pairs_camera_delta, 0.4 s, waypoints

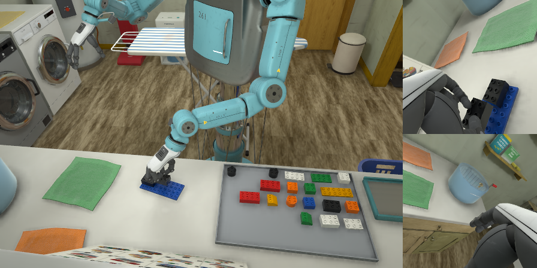R -434 -285 1090, 4 73 68, -73 49 -48, 96, tips 15 -12 123, 21 106 124, 4 106 125. L -131 149 943, 4 74 68, 79 -44 43, 9, tips 19 -30 107, 18 -62 109, 6 -44 63. Base. Camera 794, -5 -73 -68

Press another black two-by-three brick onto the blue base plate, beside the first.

L: position x=-3 y=+13 z=+13 rotation rx=+0.1 ry=+2.1 rz=+1.8 grip=-9 thumb thumb_x=-1 thumb_y=-10 thumb_z=-4 index index_x=+2 index_y=+12 index_z=-6 middle middle_x=+0 middle_y=+0 middle_z=+0 | base forward=+0 left=+0 turn_left=+0.0
